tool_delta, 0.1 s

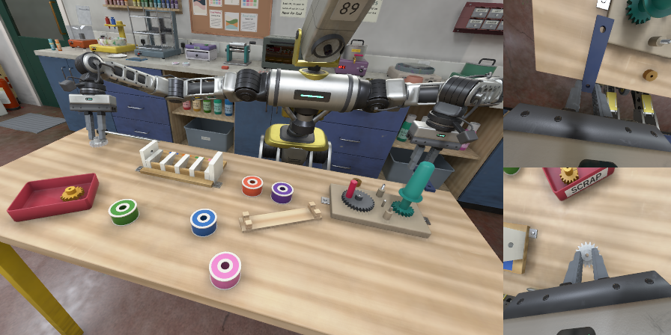R -462 338 642, 5 90 -43, -99 0 -11, 18. L 488 334 537, 0 100 0, -97 0 26, 21. Base. Camera 411, 3 56 83, 100 -5 0

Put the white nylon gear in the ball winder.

R505496495500500499482 L500500500500500500480
